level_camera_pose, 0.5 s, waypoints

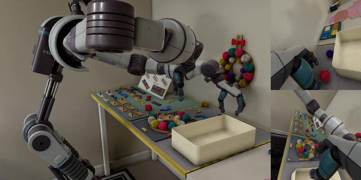R 182 361 1090, -1 100 0, 6 0 100, 49, tips 21 23 153, 33 93 154, 9 93 154. L 485 529 1279, 0 100 1, -90 0 43, 51, tips 21 -22 153, 34 -93 155, 9 -94 155. Base. Camera 620, -1 29 96, 100 5 0
R545590523499600500506500600049t500500500i500500500m500500500 L621632570500600501410500543051t500500500i500500500m500500500 B500500500

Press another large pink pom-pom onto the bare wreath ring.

Rt501500500i500499500m500499500 L620646567500600501410500543034t500491500i500510500m500510500
